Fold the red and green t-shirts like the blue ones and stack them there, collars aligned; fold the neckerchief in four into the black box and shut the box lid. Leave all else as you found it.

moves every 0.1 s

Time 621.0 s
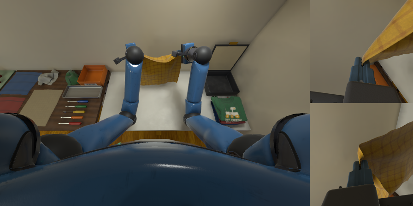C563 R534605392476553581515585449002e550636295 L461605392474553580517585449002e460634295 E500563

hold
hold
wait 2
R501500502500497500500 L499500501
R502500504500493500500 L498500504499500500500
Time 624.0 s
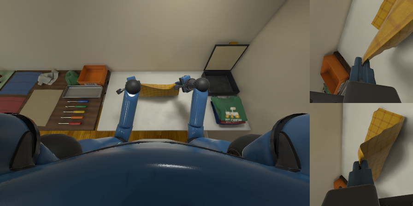C563 R537647363468573560535568436002e553649263 L459647363479573565523568430002e450648263 E500563

R500516477496500498500 L500516477496500499500
R500517476496500499500 L500517476496500499500
R500517475497500499500 L500517475496500499500
R500516474497499498500 L500516474496500499500
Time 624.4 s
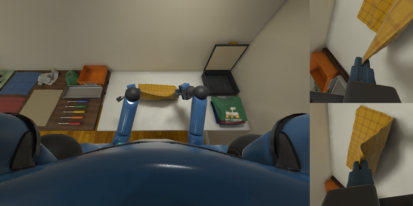C563 R537655352469577556536564432002e553650252 L459655352480577560524563427002e447650253 E500563

R500515474496499498500 L500515474496500498500
R500515474496500498500 L500515474496500498500
R500515474496500498500 L500514474496500499500
R500514475496500498500 L500514475496500499500
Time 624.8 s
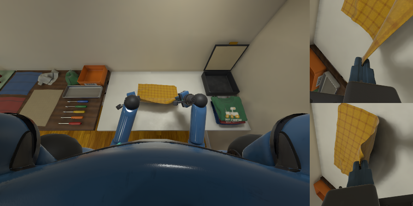C563 R537662341472581552538559429002e552650240 L459661340482581556525559423002e443650243 E500563

R500512476497500498500 L500512476496500499500
R500511477497500498500 L500511477496500499500
R500510477496500498500 L500510477496500499500
R500509477496500498500 L500510477496500499500
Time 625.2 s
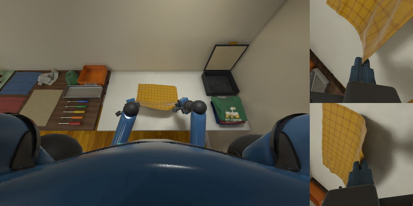C563 R537666331474584548540554426002e552649230 L459666330483584551526554420002e439649234 E500563

R500509476496500498500 L500509476496500498500
R500509475496500498500 L500509475496500498500
R500509474496500498500 L500509474496500499500
R500509475496500498500 L500508474496500499500
